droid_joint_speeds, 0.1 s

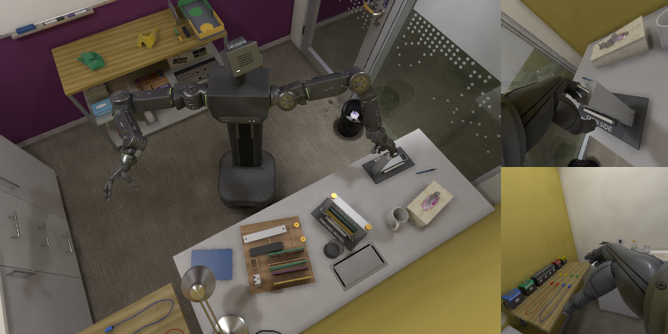R joints 91 85 -73 119 37 -60 118, 562 -401 1296, 80 28 -53, 47 -84 27, 81, tips 13 -10 103, 18 89 104, 3 90 105, -11 90 102, -24 88 86. L joints 32 111 -93 88 44 -28 110, 163 755 935, -7 7 -100, -15 -99 -6, 38, tips 11 -16 104, 24 -61 106, 3 -72 105, -9 -36 47, -17 -32 45. Torso joints 801. Base. Camera 914 103 2291, -43 -3 -90, -4 100 -2

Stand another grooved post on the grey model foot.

[0.00, 0.00, 0.00, 0.00, 0.00, 0.00, 0.00, 0.00, 0.000, 0.000, 0.000, 0.000, 0.000, 0.000, 0.000, 0.000, 0.000, 0.000, 0.000, 0.000, 0.000, 0.000, 0.000, 0.09, 0.04, -0.19, -0.08, -0.30, 0.40, -0.02, 0.51, -0.003, 0.019, 0.008, 0.000, 0.000, 0.000, 0.000, 0.000, 0.000, 0.000, 0.000, 0.000, 0.000, 0.000, 0.000, 0.000, 0.000, 0.000, 0.00]
